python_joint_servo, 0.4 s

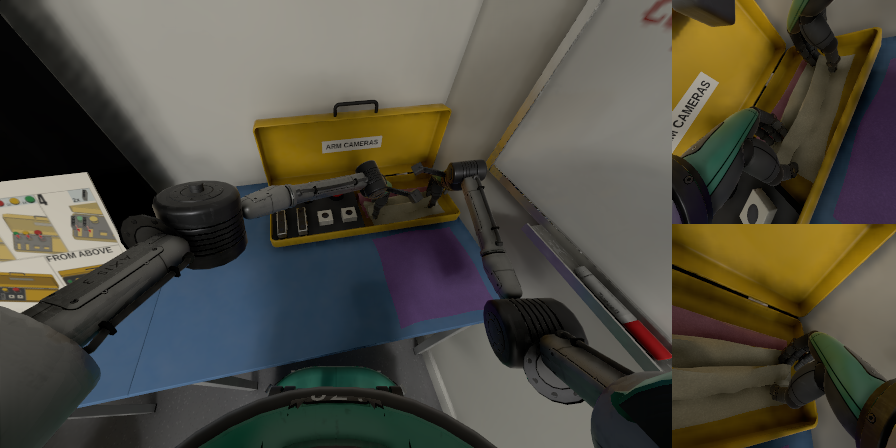R joints 35 13 -4 72 4 -65 15, 638 -307 792, 1 0 -100, 97 -25 1, 38, tips 15 20 124, 21 73 126, 4 73 125, -13 74 122, -27 76 109. L joints 75 -4 -94 51 48 -46 46, 592 -133 793, 0 1 -100, -91 42 0, 43, tips 15 -18 124, 21 -76 125, 4 -76 125, -12 -76 121, -28 -78 109. Torso joints 266. Base. Head 0 46. Camera 124 0 1313, 62 0 -79, 0 -100 0
right.servo_j([0.612, 0.234, -0.073, 1.263, 0.076, -1.131, 0.270])
right.gripper.move(0.038)
right.move_thumb(0.015, 0.020, 0.124)
right.move_index(0.021, 0.073, 0.126)
right.move_middle(0.004, 0.073, 0.125)
right.move_ring(-0.013, 0.074, 0.122)
right.move_little(-0.027, 0.076, 0.109)
left.servo_j([1.305, -0.063, -1.635, 0.888, 0.838, -0.804, 0.798])
left.gripper.move(0.043)
left.move_thumb(0.015, -0.018, 0.124)
left.move_index(0.021, -0.076, 0.125)
left.move_middle(0.004, -0.076, 0.125)
left.move_ring(-0.012, -0.076, 0.121)
left.move_little(-0.028, -0.078, 0.109)
torso.move(0.266)
base.move(0.000, 0.000, 0.000)
head.move(0.000, 0.802)

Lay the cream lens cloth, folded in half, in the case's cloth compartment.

right.servo_j([0.622, 0.234, -0.079, 1.252, 0.091, -1.126, 0.248])
right.gripper.move(0.022)
right.move_thumb(0.015, 0.028, 0.124)
right.move_index(0.021, 0.067, 0.126)
right.move_middle(0.004, 0.066, 0.125)
right.move_ring(-0.013, 0.069, 0.122)
right.move_little(-0.027, 0.068, 0.109)
left.servo_j([1.304, -0.073, -1.629, 0.867, 0.836, -0.801, 0.809])
left.gripper.move(0.022)
left.move_thumb(0.015, -0.029, 0.124)
left.move_index(0.021, -0.065, 0.125)
left.move_middle(0.004, -0.065, 0.125)
left.move_ring(-0.012, -0.066, 0.121)
left.move_little(-0.028, -0.068, 0.109)
